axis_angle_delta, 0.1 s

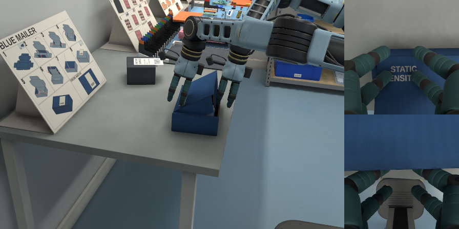R 478 2 77, 17 0 -98, 3 -100 0, 24, tips 19 -20 131, 19 20 131, -19 21 131, -19 -21 131. L 620 67 99, 23 0 -97, 2 -100 1, 27, tips 19 21 131, 19 -22 131, -19 -21 131, -19 21 131. Base. Camera 445 1103 592, 16 -87 -47, -98 -20 4

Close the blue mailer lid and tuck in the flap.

right position: 0.1 0.0 0.0; rotation: -0.25 0.12 -0.96 0.1; gripper: 2.6; thumb: -0.1 0.0 0.0; index: 0.0 0.1 0.0; middle: 0.0 0.1 0.0; ring: 0.0 0.0 0.0
left position: -2.3 -0.1 0.9; rotation: 0.12 0.99 0.01 1.3; gripper: 2.7; thumb: 0.0 0.0 0.0; index: 0.0 0.0 0.0; middle: 0.0 -0.1 0.0; ring: 0.0 0.0 0.0
base: 0.0 0.0 0.0
